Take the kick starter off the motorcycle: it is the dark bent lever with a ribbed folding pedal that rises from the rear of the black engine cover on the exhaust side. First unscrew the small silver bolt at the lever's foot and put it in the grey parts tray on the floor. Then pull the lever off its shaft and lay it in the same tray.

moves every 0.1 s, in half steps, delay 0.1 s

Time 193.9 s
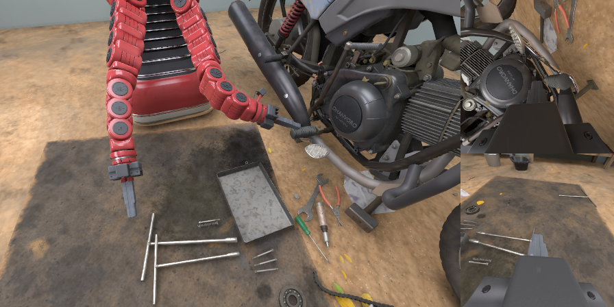C549 R439652321521553418403500475000e423591421 L570637405595530503471589535000e484602446

L519490616521478468500
L529488605519480472500
L543490587515484479500
L553494563511488488500
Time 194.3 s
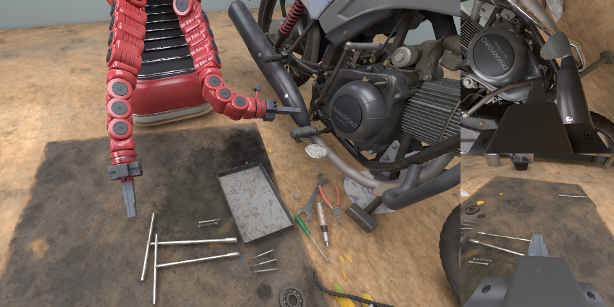C549 R439652321521553418403500475000e423592421 L574635422598513515482589542000e485608452

L553498541
L540500518
L526498511
L513496505
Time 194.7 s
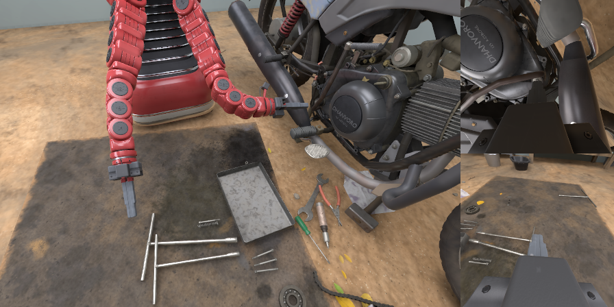C549 R439652321521553418403500475000e423591421 L583635429598508520484588544000e489608451

hold
hold
hold
L506498505
L515496510
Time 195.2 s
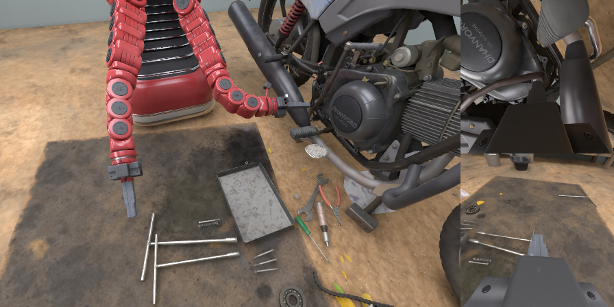C549 R439652321521553418403500475000e423592421 L584635429598509520483588544000e490607451

L522494514499500497500
L520494513
L513496509
hold
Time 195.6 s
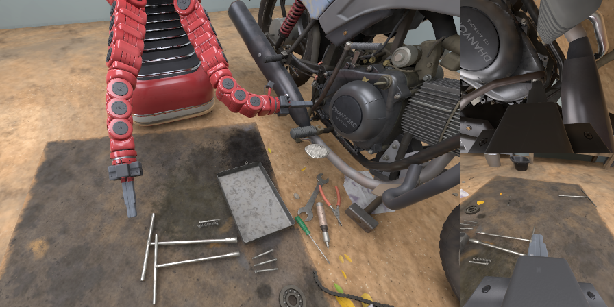C549 R439652321521553418403500475000e423592421 L587635431598508520484588544000e492608452

hold
L499496502
hold
hold
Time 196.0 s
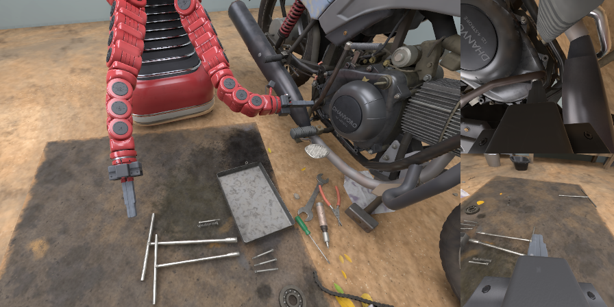C549 R439652321521553418403500475000e423592421 L588635432598507520484588544000e492608453

hold
L501498503
L505498503
L507498504
L507496504
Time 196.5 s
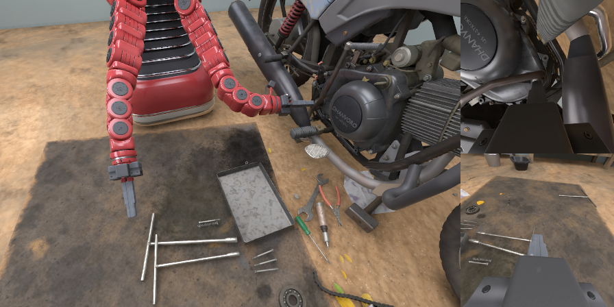C549 R439652321521553418403500475000e423592421 L588635432598507520484588544000e493608453

L506496505
L506496505
L506498505
L507498504
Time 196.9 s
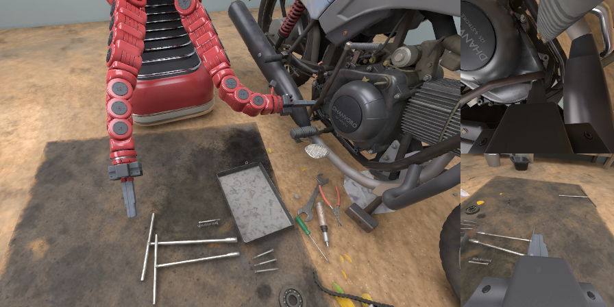C549 R439652321521553418403500475000e423592421 L590635432598508520484588544000e494607453

L507498504
L507498504
L506496505
L499496502
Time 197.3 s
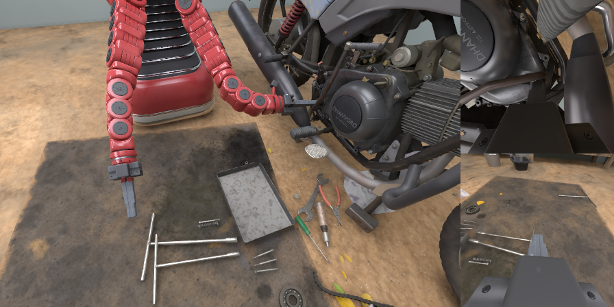C549 R439652321521553418403500475000e423592421 L591635433598508520484589544000e494607452

hold
hold
L499498502
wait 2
L495494502
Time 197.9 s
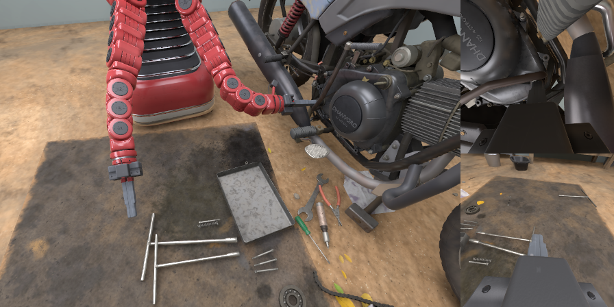C549 R439652321521553418403500475000e423592421 L591635433598507520484589544000e494607453

L490488502501500503500
L491476504
L496464507
L502466510e508490520
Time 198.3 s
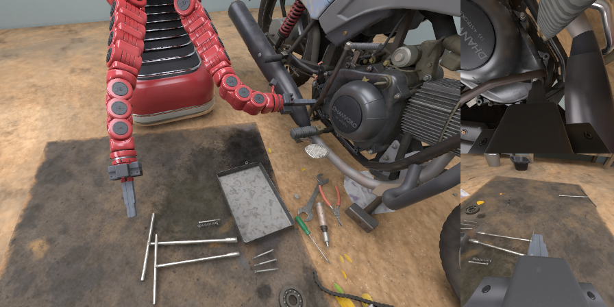C549 R439652321521553418403500475000e423592421 L590633433598509520483588544000e494607454

L507476508e509492514
L511490510e505494507
L515498510
L510508512
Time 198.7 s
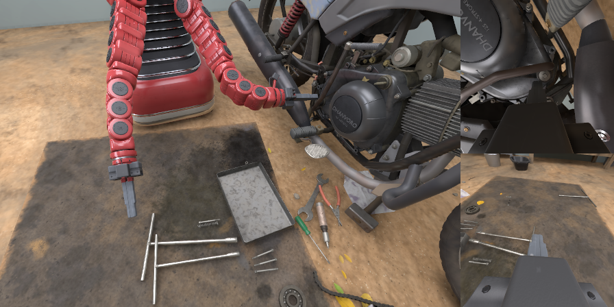C549 R439652321521553418403500475000e423592421 L591629435598509520483588544000e496605458

L505514512
L502520514
L499526515
L501528516
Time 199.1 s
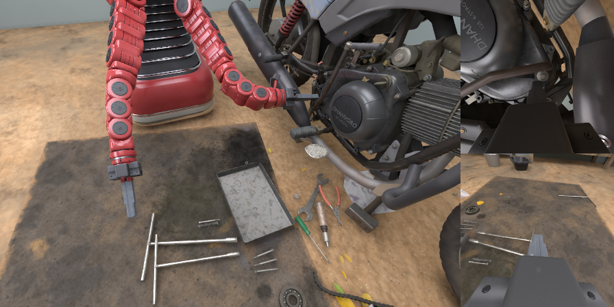C549 R439652321521553418403500476000e423592421 L592630436598508520484588544000e496606458

L500524518
L500524518
L500522518
L495516511
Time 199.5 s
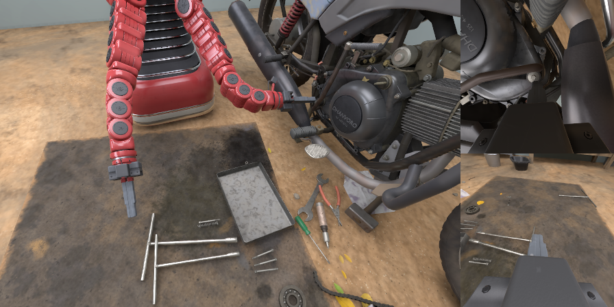C549 R439652321521553418403500475000e423592421 L591635438598508519484588544000e495609460

L489502503
L495466484
L504438471
L507442472
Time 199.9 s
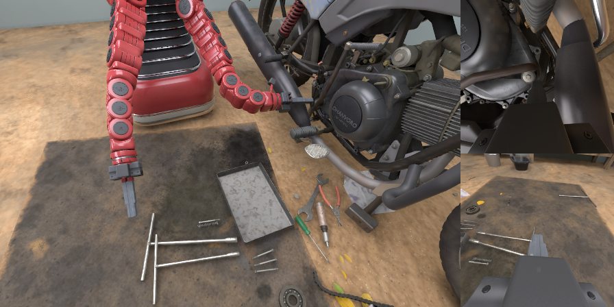C549 R439652321521553418403500475000e423592421 L590634437598508520483588544000e496608461

hold
L501490498
hold
hold
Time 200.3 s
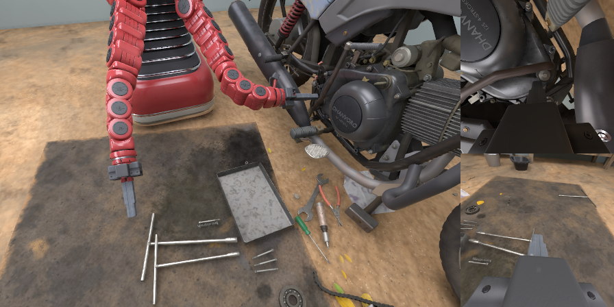C549 R439652321521553418403500476000e423592421 L591629435598509520483588544000e497606459

L504498502498500499500
L509502505
L509508509
L505514512
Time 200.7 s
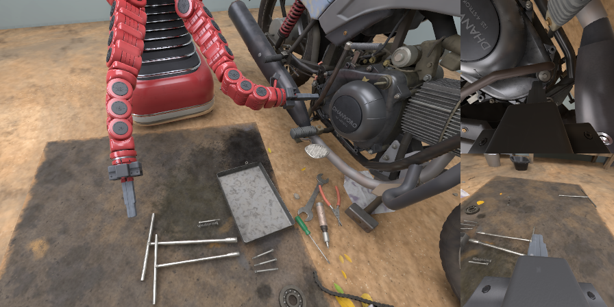C549 R439652321521553418403500475000e423592421 L592629435598508520483588544000e496606459

L502520514
L501524516
L501528516
L500528518
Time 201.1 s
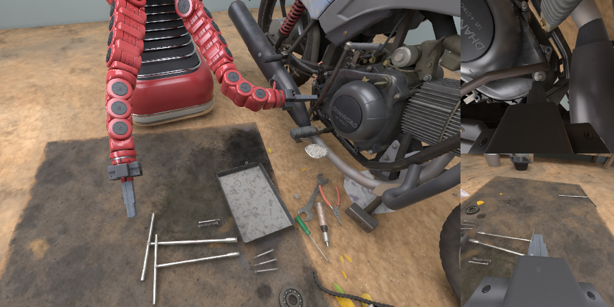C549 R439652321521553418403500476000e423592421 L591632436598508519484589543000e496607459

L500526518
L500522518
L494516512
L489504503
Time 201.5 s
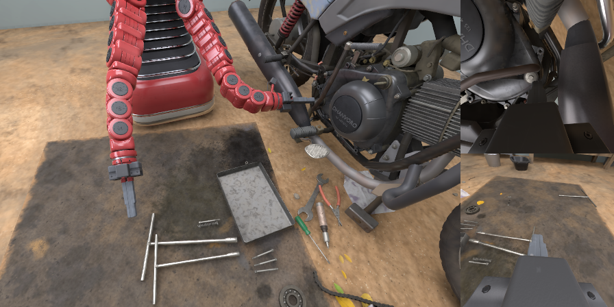C549 R439652321521553418403500475000e423592421 L591636438598508519484589544000e496610461

L495468484500500500500
L504438471
L512446477
L514474494
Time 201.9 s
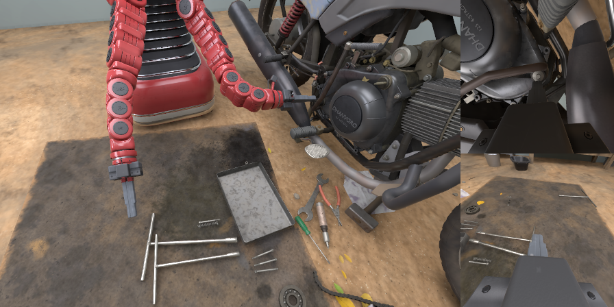C549 R439652321521553418403500475000e423592421 L591630435598508519484589544000e496609461

L510504507
L505514512
L501520512
L499526515
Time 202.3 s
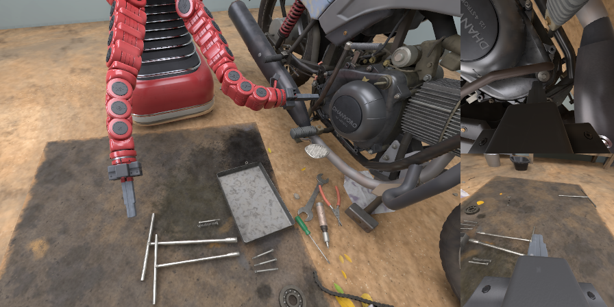C549 R439652321521553418403500476000e423592421 L592630435598507519485589544000e497607459

L501530516
L501526516
L501524516
L501520516
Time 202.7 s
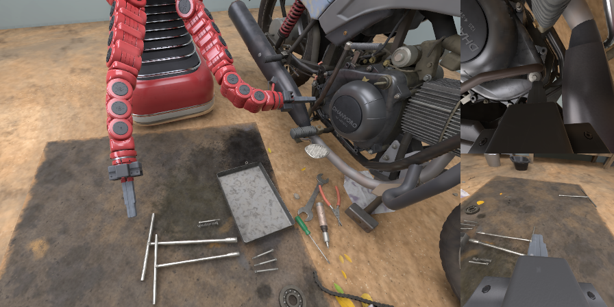C549 R439652321521553418403500475000e423592421 L591634437598507519485589544000e496609460

L495514511
L489504503
L495468484
L504440471e502466479
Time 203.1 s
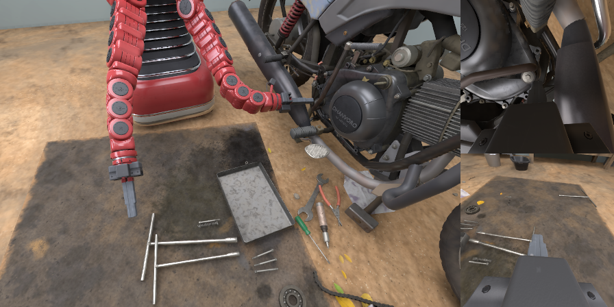C549 R439652321521553418403500475000e423592421 L590635438598508519484589544000e496611462

L514446478e503466472
R500498500 L514474494
L509502505
L503514511
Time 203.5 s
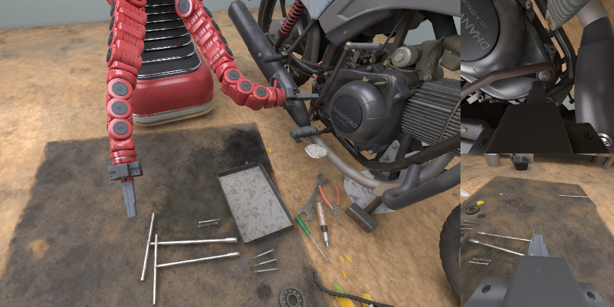C549 R439652320521553418403500475000e423592421 L592629435598508520484589544000e497606459

L500520513
R499498502 L499526515
L497530514
L498530513
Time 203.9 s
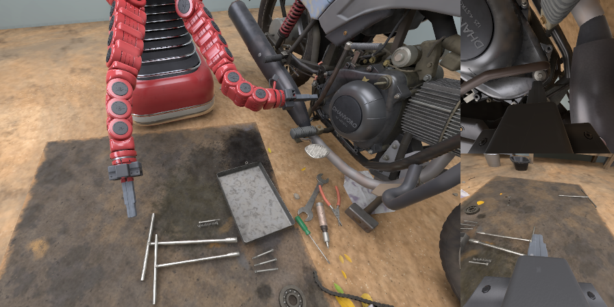C549 R439652321521553418403500475000e423592421 L592632437598506520485589544000e496608460

L498532513
L498526508
L493518505
L487510500
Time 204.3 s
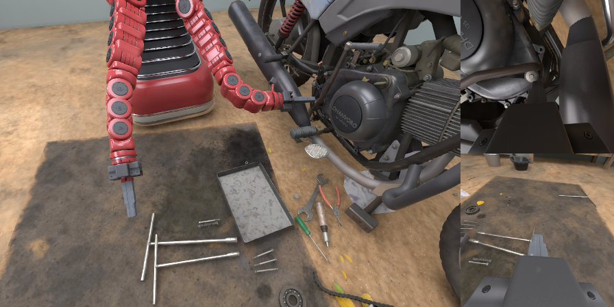C549 R439652321521553418403500475000e423592421 L591636439598507520485589544000e496610460

L490478484
L501446471
L513438462
L518450460
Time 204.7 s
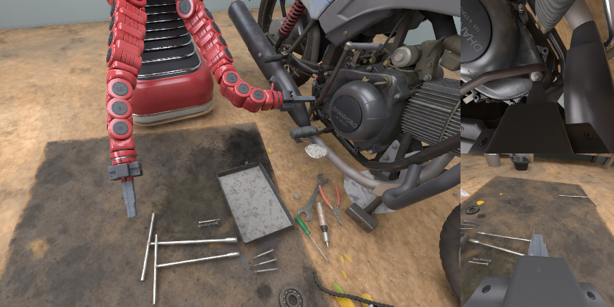C549 R439652321521553418403500475000e423592421 L590631435598508519484589544000e496609461

L513474471
hold
hold
hold
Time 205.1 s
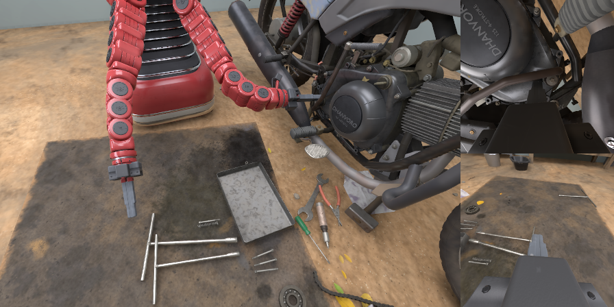C549 R439652321521553418403500476000e423592421 L592627431598508520484588544000e495603452

L499496502
hold
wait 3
L494504512
L490510524502500501500e494508521
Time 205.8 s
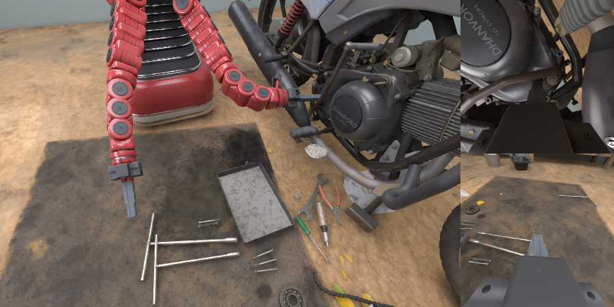C549 R439652321521553418403500475000e423592421 L592627431598508520484589544000e495603452

L493512526
L501510521
L505512516
L503518515
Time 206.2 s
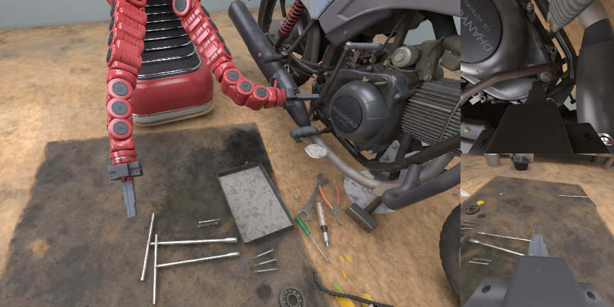C549 R439652321521553418403500475000e423592421 L592629434598508519484588544000e495604456

L501522516
L500526518499498502500
L501524516
L501522516
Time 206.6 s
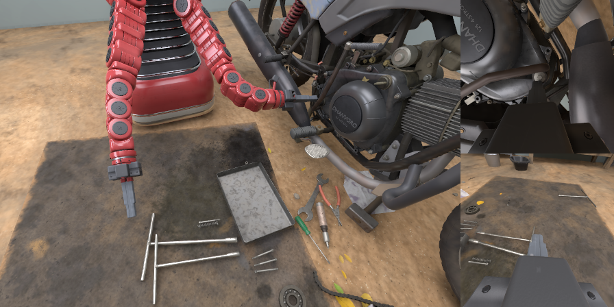C549 R439652321521553418403500476000e423592421 L591632436598508519484588544000e495607458

L500524518
L498520517
L495514511
L490500502
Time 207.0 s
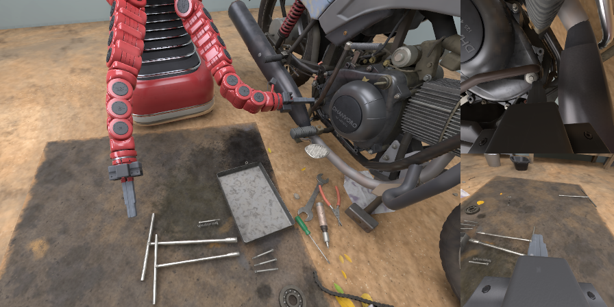C549 R439652321521553418403500475000e423592421 L590636438598508519484588544000e495609459

L495466484
L504440471
L512446477
L514476491
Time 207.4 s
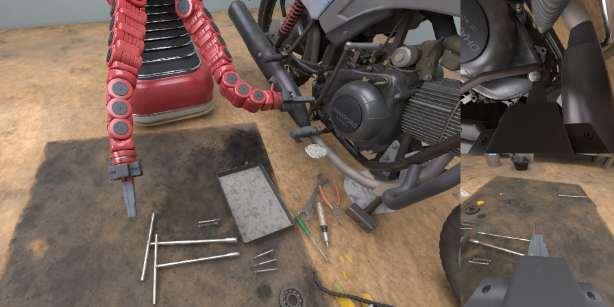C549 R439652321521553418403500475000e423592421 L590632436598508520484588544000e495607459

L510502507
L507514513
L501520516
L500526518
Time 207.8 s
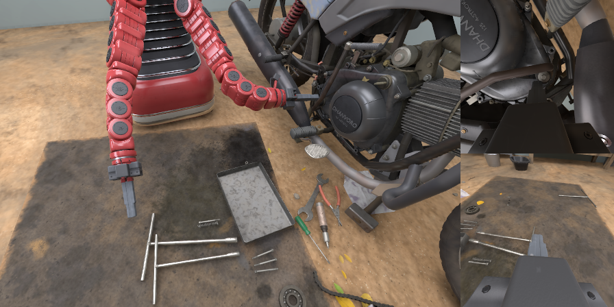C549 R439652321521553418403500476000e423592421 L592630435598508520484588544000e496606457

L500526518
L500524518
R500496500 L500524518
L500524518
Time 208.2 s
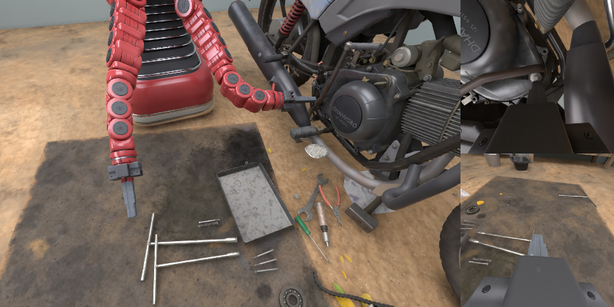C549 R439652321521553418403500475000e423592421 L591634437598508519484588544000e495609460

L494516512
R499498502 L489504503
L495468484
L504440471
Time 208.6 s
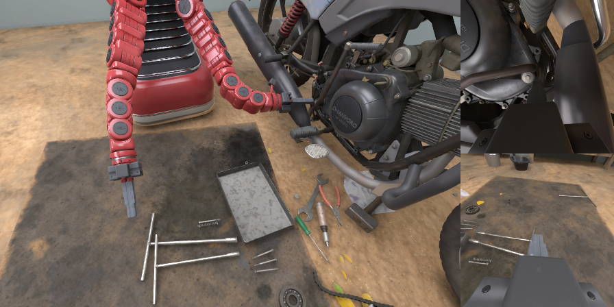C549 R439652320521553418403500475000e423592421 L590637439598508520484588544000e495610461

L513446475
R500498500 L514474491
L509502505
L505512512
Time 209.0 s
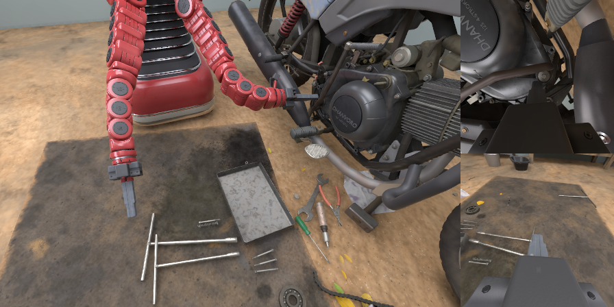C549 R439652320521553418403500476000e423592420 L592629435598509520483588544000e496606458

L502520514
R499498502 L500526518
L500528518
L502526519
